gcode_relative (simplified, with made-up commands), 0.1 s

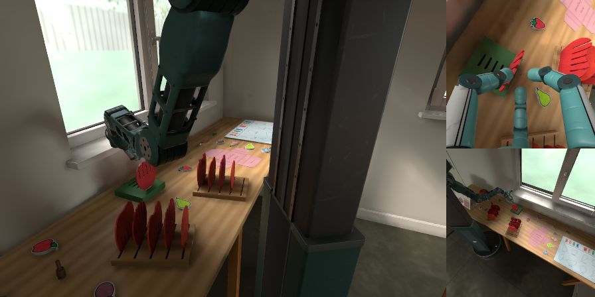R 304 -522 975, -32 -56 -77, -86 50 0, 25, tips 0 -21 153, 18 10 152, -18 10 152. Base. Camera 122 406 1353, -15 -91 -38, -99 16 1

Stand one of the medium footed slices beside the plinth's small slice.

G91 G1 X-9.9 Y-0.3 Z2.0 A0.7 B0.3 C0.0 S25.2
